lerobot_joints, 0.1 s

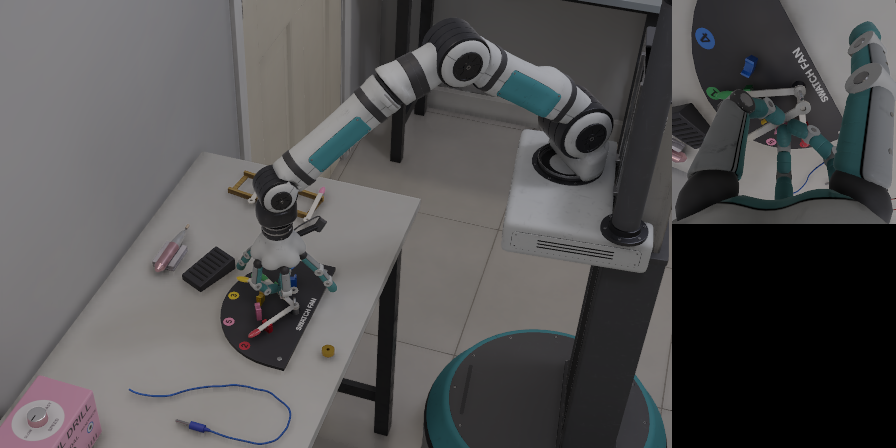R joints -34 46 81 0 53 -50, 578 356 865, 0 0 -100, 9 100 0, 8, tips 0 -12 134, 98 -32 141, 7 10 133, -7 10 134, -97 -31 141. Torso joints 648. Base. Camera 118 1764 2300, 18 -74 -65, -97 -24 0
{"j1.pos": -34.3, "j2.pos": 45.9, "j3.pos": 81.3, "j4.pos": 0.3, "j5.pos": 52.8, "j6.pos": -50.5, "grip.pos": 5, "thumb_x.pos": 0.0, "thumb_y.pos": -12.0, "thumb_z.pos": 133.6, "index_x.pos": 97.9, "index_y.pos": -32.3, "index_z.pos": 140.5, "middle_x.pos": 6.7, "middle_y.pos": 9.7, "middle_z.pos": 133.4, "ring_x.pos": -7.0, "ring_y.pos": 9.7, "ring_z.pos": 134.0, "little_x.pos": -97.5, "little_y.pos": -31.3, "little_z.pos": 140.8, "t1.pos": 647.7, "forward.pos": 0.0, "left.pos": 0.0, "turn_left.pos": 0.0}

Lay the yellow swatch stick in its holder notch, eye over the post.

{"j1.pos": -34.4, "j2.pos": 46.4, "j3.pos": 81.5, "j4.pos": 0.3, "j5.pos": 52.1, "j6.pos": -50.4, "grip.pos": 0, "thumb_x.pos": 0.0, "thumb_y.pos": -7.1, "thumb_z.pos": 130.3, "index_x.pos": 97.5, "index_y.pos": -32.3, "index_z.pos": 140.7, "middle_x.pos": 4.7, "middle_y.pos": 5.3, "middle_z.pos": 129.9, "ring_x.pos": -5.6, "ring_y.pos": 6.4, "ring_z.pos": 131.8, "little_x.pos": -97.6, "little_y.pos": -31.3, "little_z.pos": 140.7, "t1.pos": 647.7, "forward.pos": 0.1, "left.pos": 0.0, "turn_left.pos": 0.0}
